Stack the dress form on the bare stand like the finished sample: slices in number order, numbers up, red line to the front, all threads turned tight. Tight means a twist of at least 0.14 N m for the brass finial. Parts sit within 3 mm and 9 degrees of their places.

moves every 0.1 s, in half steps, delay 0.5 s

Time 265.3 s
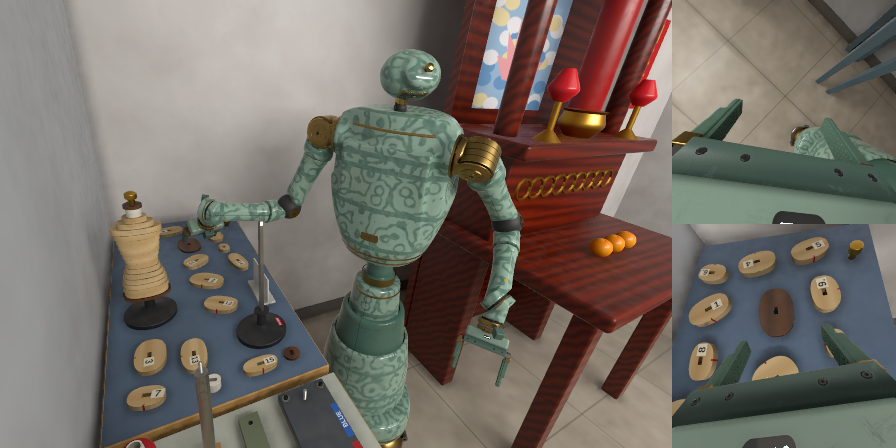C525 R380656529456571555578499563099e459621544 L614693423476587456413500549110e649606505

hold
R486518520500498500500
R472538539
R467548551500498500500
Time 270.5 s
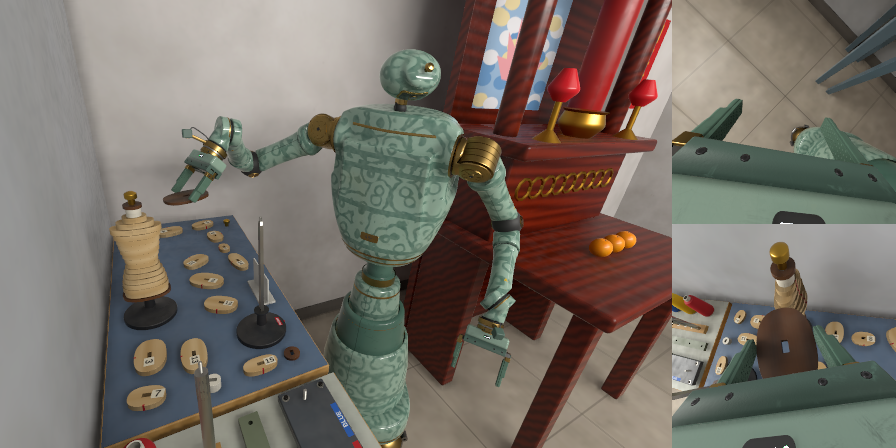C525 R406587459462572442418503557079e426588551 L614693423476587456413500549110e649606505

R590478436498462500500e512508419
R596478437499462502500e514504419
R597480439497460503500e518500420
R599480438496460501500e524502418
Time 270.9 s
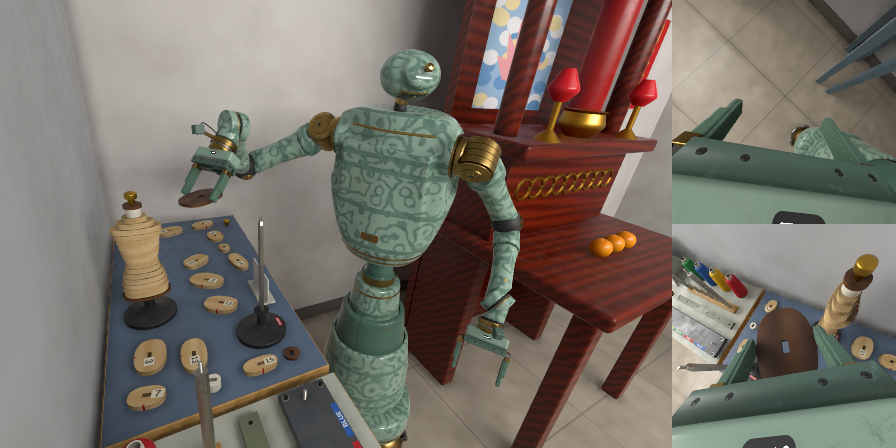C525 R424582445479571433405502531079e424587537 L614693423476587456413500549110e649607505

R593482441498464500500e527500422
R579486453498470500500e526498436
R560488466498478500500e522500454
R533492482498488499500
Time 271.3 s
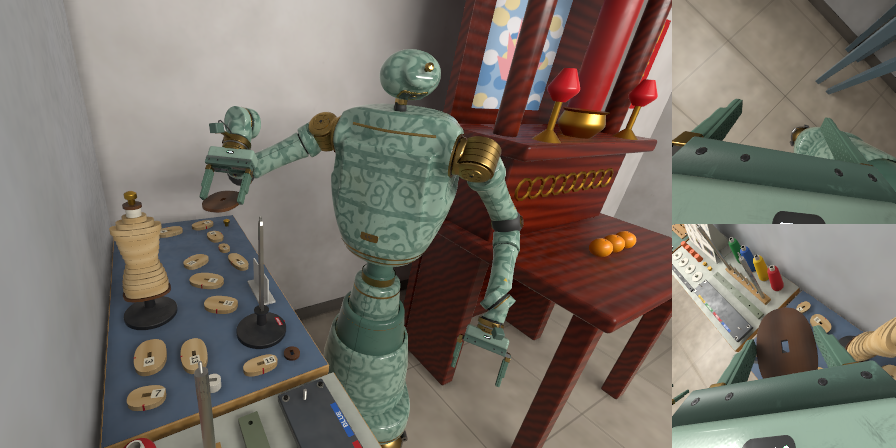C525 R444578431498571429400501503079e427588520 L614693423476587456413500549110e649607505

hold
hold
hold
hold
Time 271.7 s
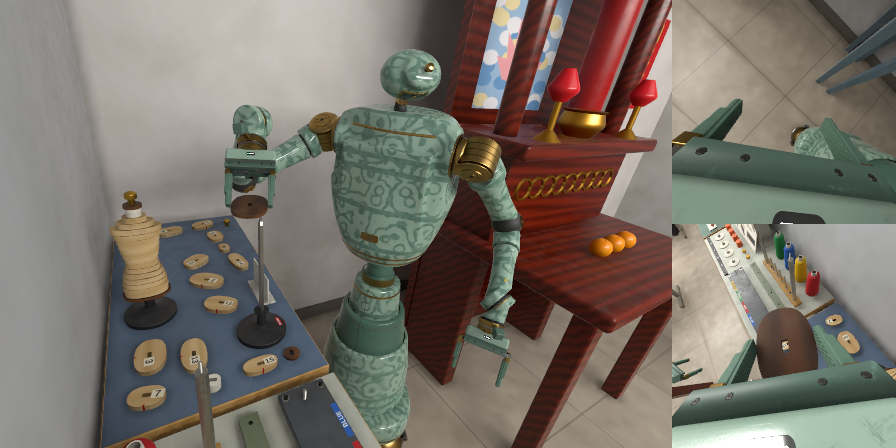C525 R460575420514570430402500480079e432587505 L614693423476587456413500549110e649606505

B498496504
B495489511
B492482518
B489476524
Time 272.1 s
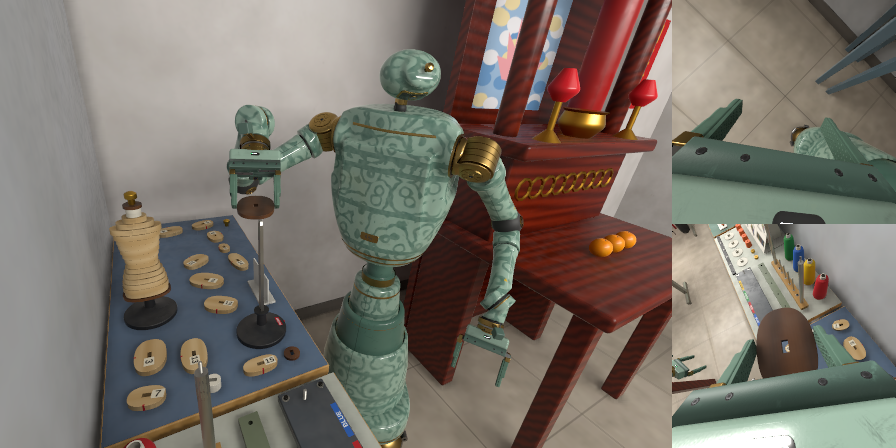C525 R462574419516569430402500479079e433588505 L614693423476587456413500549110e649606505

B486469530
B484464535
B483461538
B482459540
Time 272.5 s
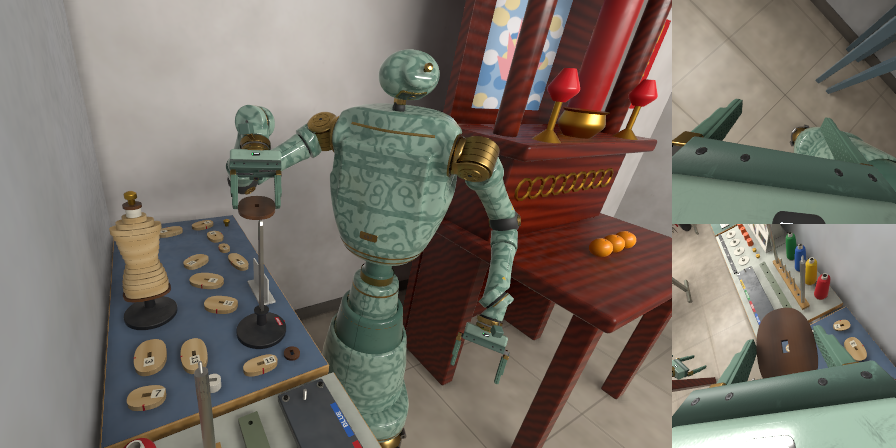C525 R462574420518570430403500476079e431588505 L614693429477587456411500546110e646606512

B481458541
B482459540
B483461537
B485466533
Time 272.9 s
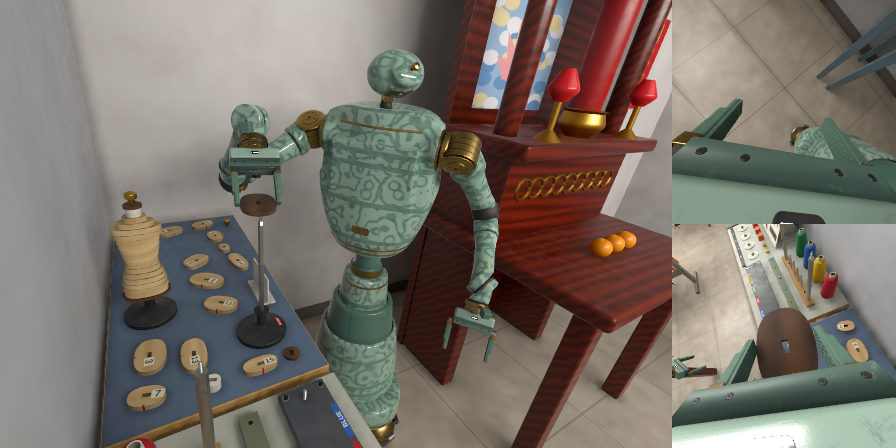C525 R462574425524569432406500466079e423588505 L612693448482587453407500537110e636606534

B487472528
B490478522
B493485515
B496492507
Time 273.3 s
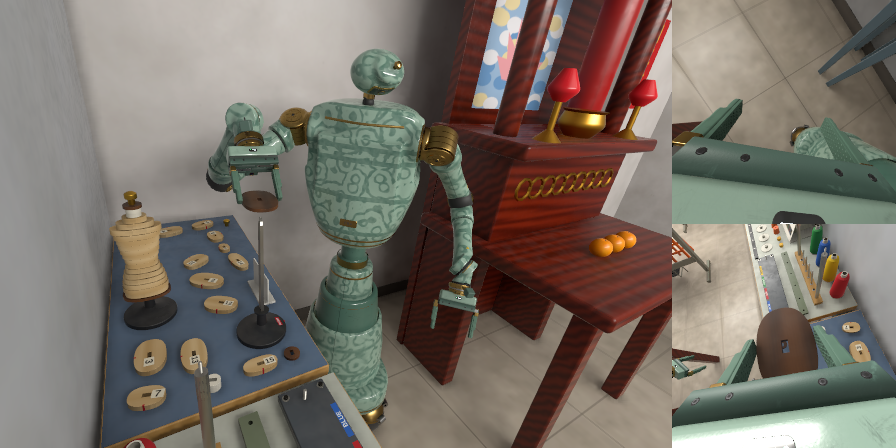C525 R462574430532569436411500455079e413588505 L608693471487586451403500526110e622606559

hold
hold
hold
hold
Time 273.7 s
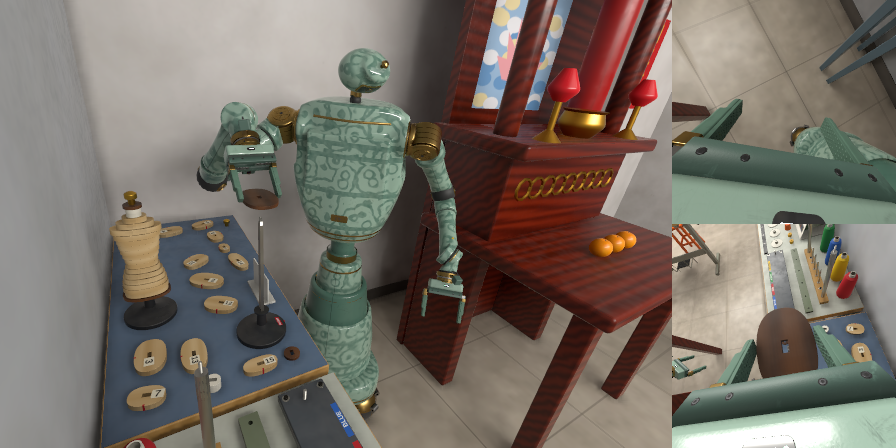C525 R462574433537569438414500449079e408588504 L605693484491586451402501519110e613606572

hold
hold
hold
hold
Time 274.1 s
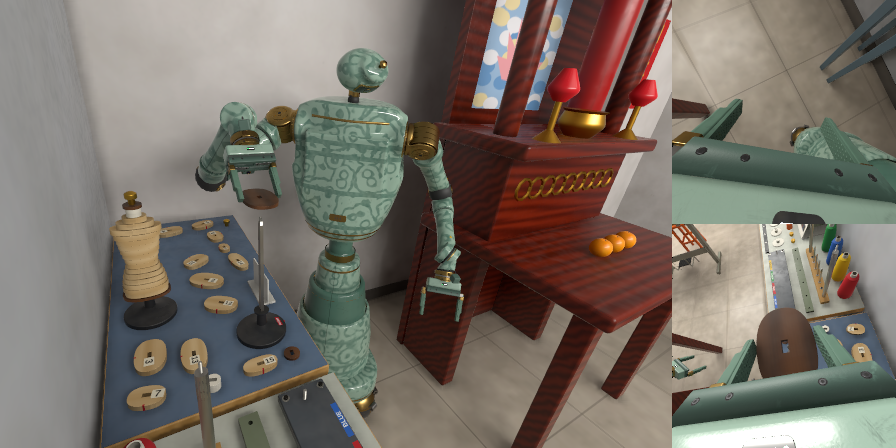C525 R462574433537570438414500449079e407588504 L605693484491587451402500519110e612606573

hold
R500502500
R504522493
R509540488500498500500
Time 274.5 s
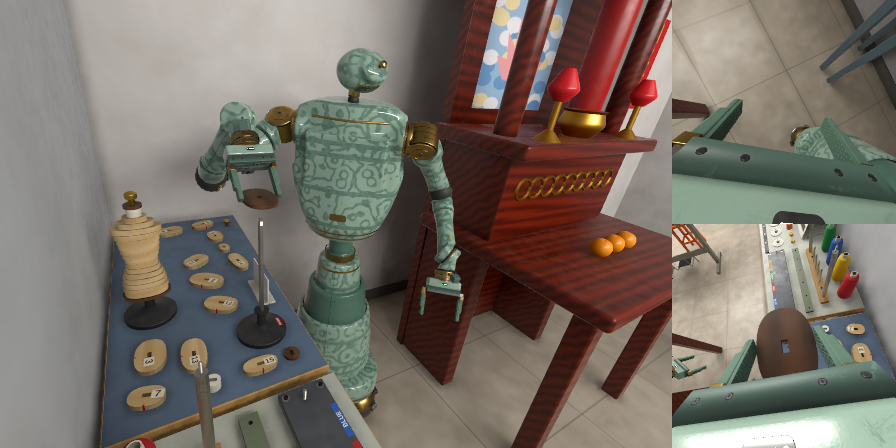C525 R462574433537569438414500449079e407588505 L605693484491587451402500519110e612606573

R506544490
R501538498
R500534502
R500536502e512530518
R500540500
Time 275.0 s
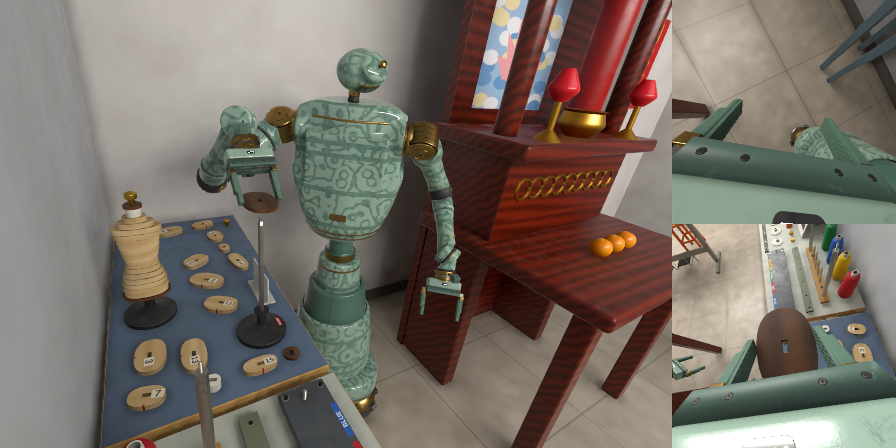C525 R463579431537570439414500448079e409591505 L605693484491587451402500519110e612606573

R500548500
R500570502
R500590502
R500604502e525558554
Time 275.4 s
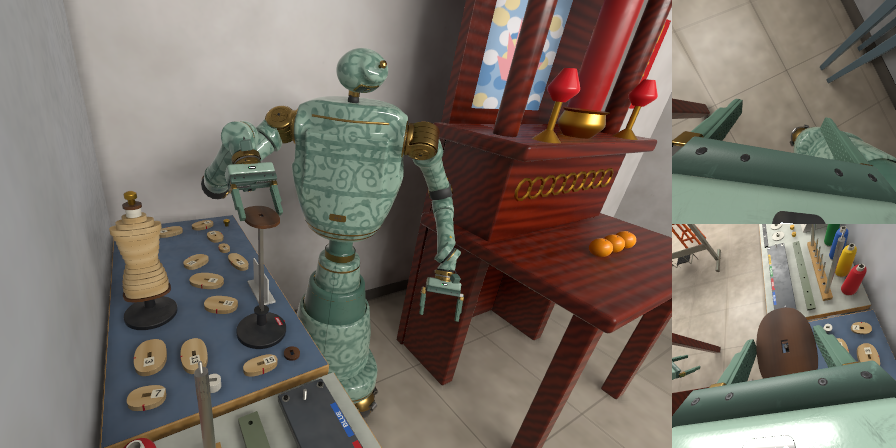C525 R463587431537569439415500448079e411597509 L605693484491587451402500519110e612606573

R500608502e529554555
R500608502
R500608502
R500610502
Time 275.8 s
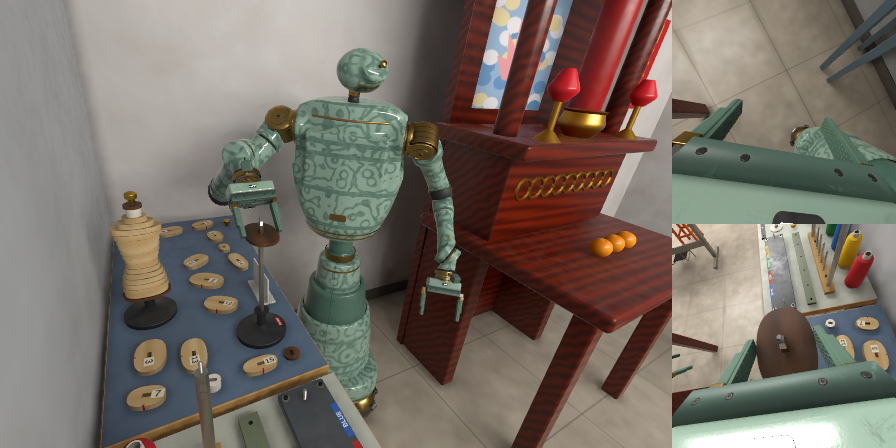C525 R463602431537570439414500448079e414606516 L605693484491587451402500519110e612606573

R500606502
R500598502
R500586502e524520523
R500562502
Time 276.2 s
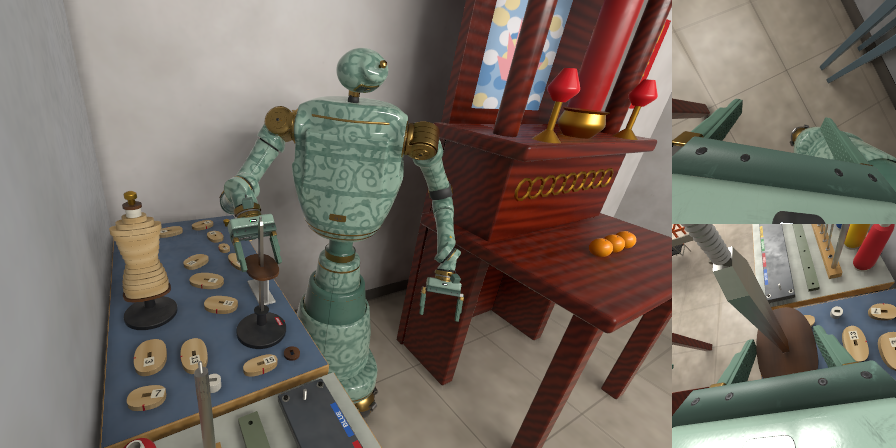C525 R463626431537570439414500448079e419615527 L605693484491587451402500519110e612606573

R500538502500500500516
R500518502
hold
hold
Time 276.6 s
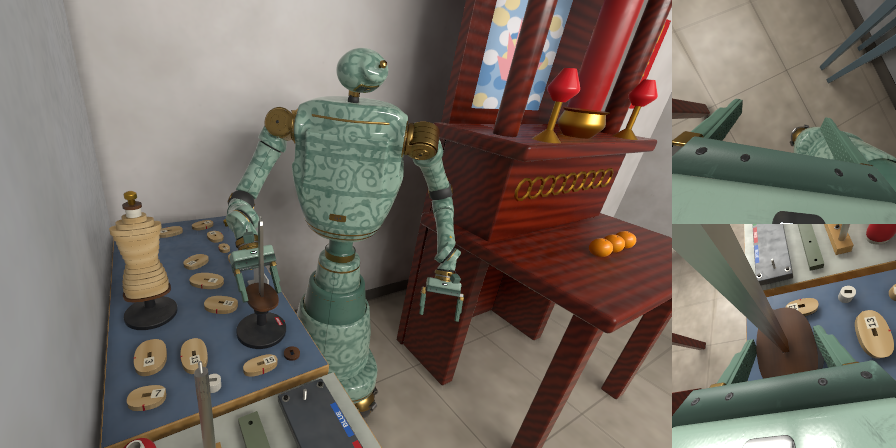C525 R463647431537569438414500448079e424620534 L605693484491587451402500519110e612606573

hold
hold
hold
R488480521
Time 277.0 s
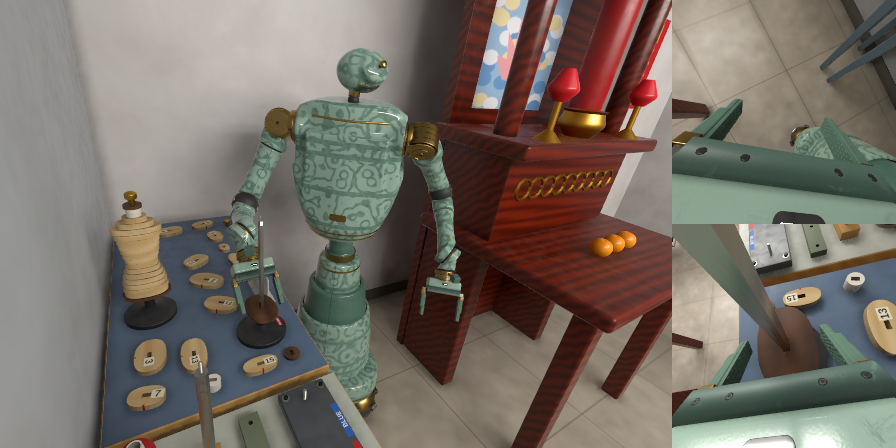C525 R463652431537569438414500448095e425621535 L605693484491587451402500519110e612606573

R473460543
R459448561500504500500
R448448567500508500500
R434462569500514500500
R421480566501520498490e459480579
R412492562501522498500e466478584
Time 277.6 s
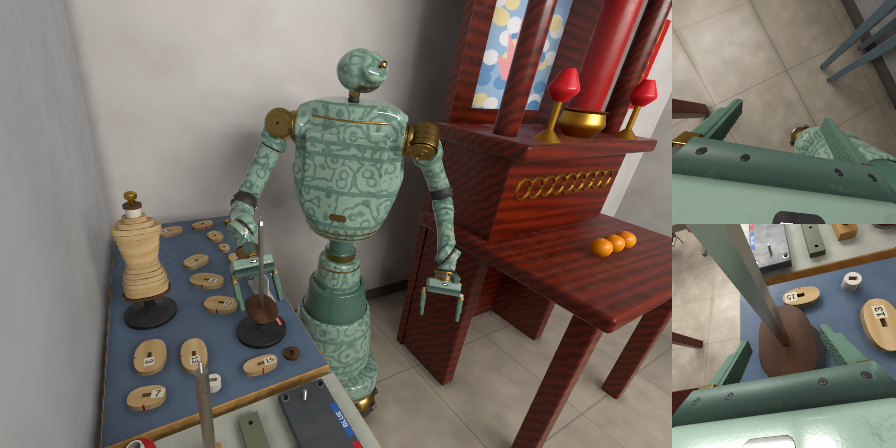C525 R460648436537569438414500448095e422621539 L605693484491587451402500519110e612607573

R407502560500522500500
R407508559500522500500
R409510558500524500500
R407514559500524500500e491470578
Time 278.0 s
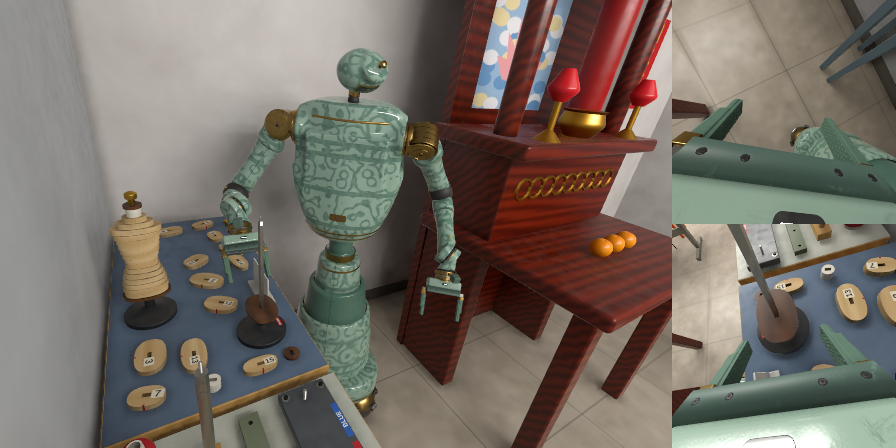C525 R446640450531569435409500457086e411617554 L605693484491587451402500519110e612607573

R407516559500522500500e498472572
R407516559502522500500e501470567
R407516559502522500500e504470561
R407518559500524500500
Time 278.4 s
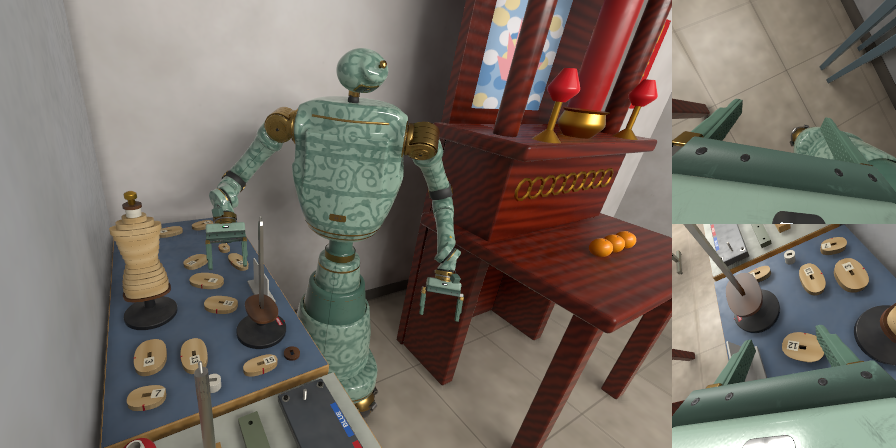C525 R426641463520569431404501473085e405610573 L605693484491587451402500519110e612606573

R407520560500524500500
R410518562500522500500
R412518562500522502500
R412518562500524502500e516486535
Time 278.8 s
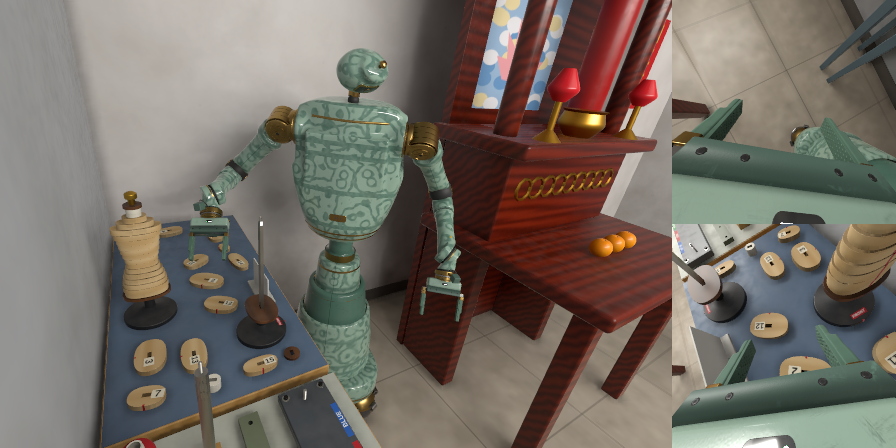C525 R407645476509570429401502489085e405603587 L605693484491587451402500519110e612606573

R413518565500524500500e517488531
R413518567500524500500e515486527
R413516567500522502500e509486522
R415516569500522502500
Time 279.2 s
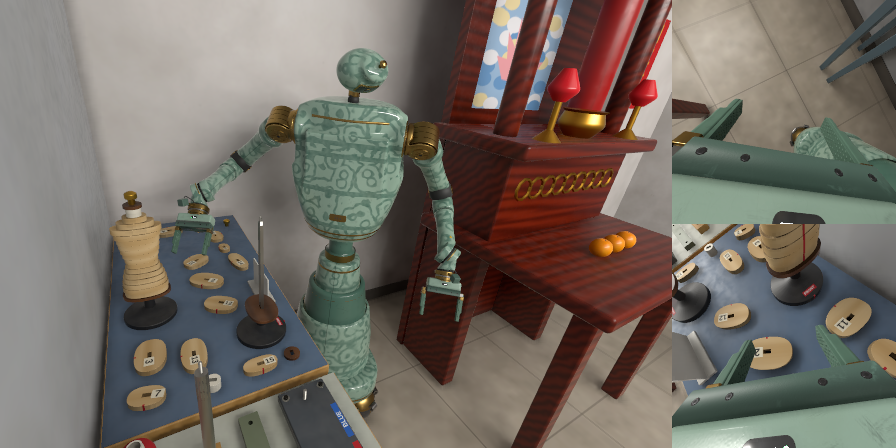C525 R387649489497570428400502506085e407597597 L605693484491587451402500519110e612606573

R416516571500524502500
R418516572500524502500
R418516572500522502500
R419516574500522502500
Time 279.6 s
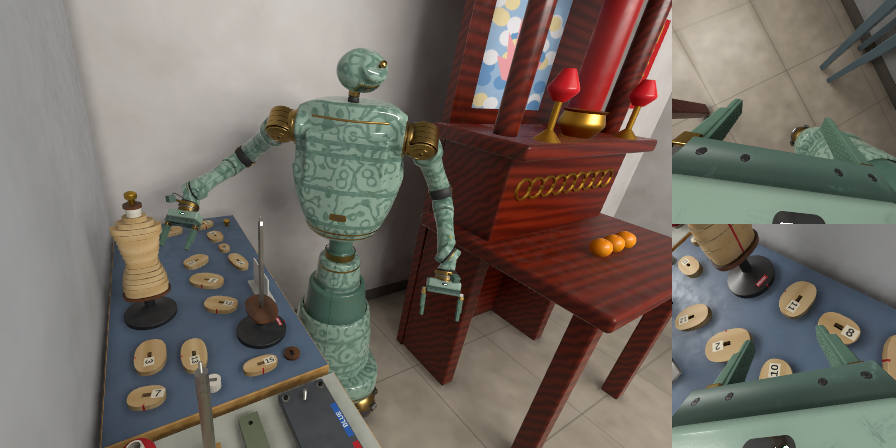C525 R368652504485570430403501523085e410594603 L605693484491587451402500519110e612606573

R424514571500522500500
R438512560500518500500
R456508541500512502500
R474504522500508502500
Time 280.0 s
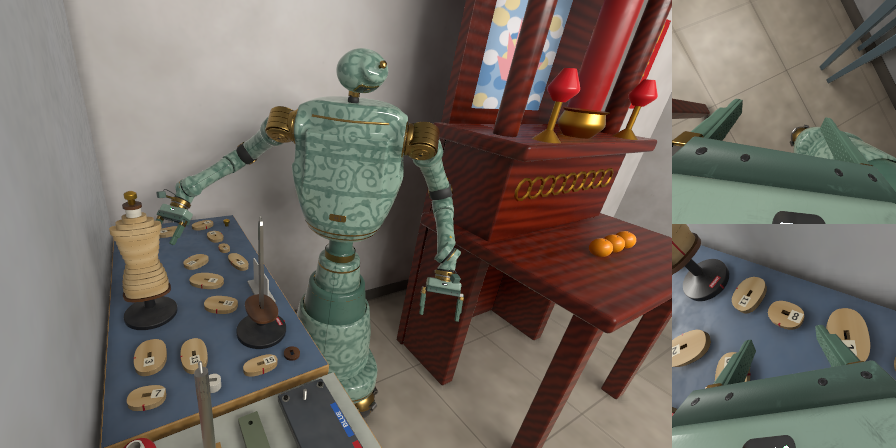C525 R350656520472570434408501539085e411592606 L605693484491587451402500519110e612607573

R492502508
R499500502
hold
hold
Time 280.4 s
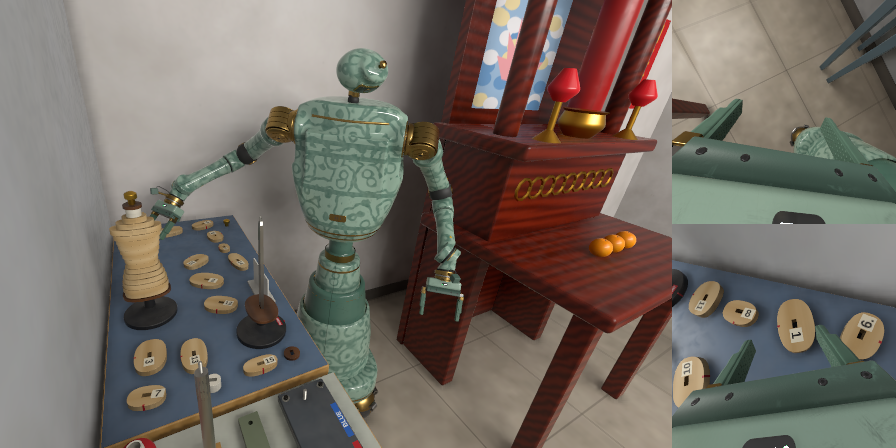C525 R337659532464569438414500550085e411593605 L605693484491587451402500519110e612607573

hold
R490518482
R478536466500502500500
R472544457
R474544459
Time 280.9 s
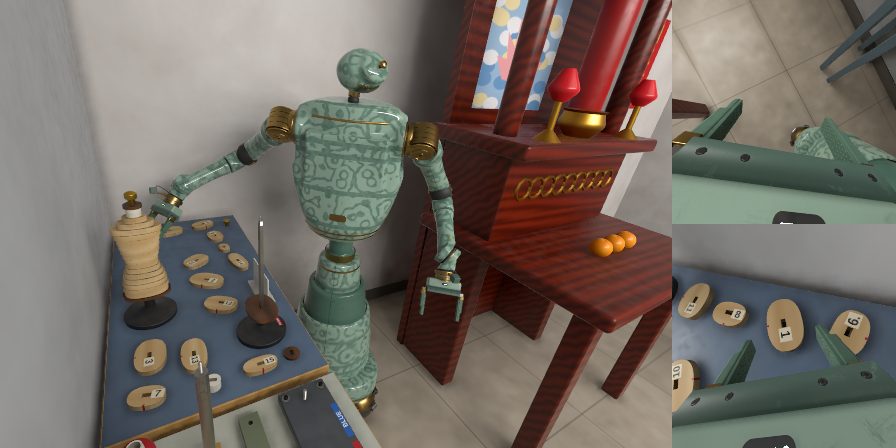C525 R336659534463569438414500552085e411593605 L605693484491587451402500519110e612607573

R481532470
R487522480
R496510491
R499502496
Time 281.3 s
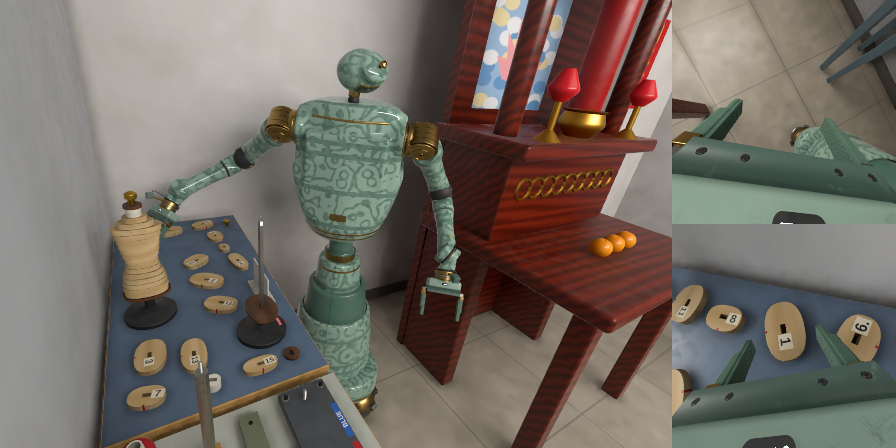C525 R332665528462569438415500552085e408598597 L605693484491587451402500519110e612607573

hold
R500500500500500500478
hold
hold
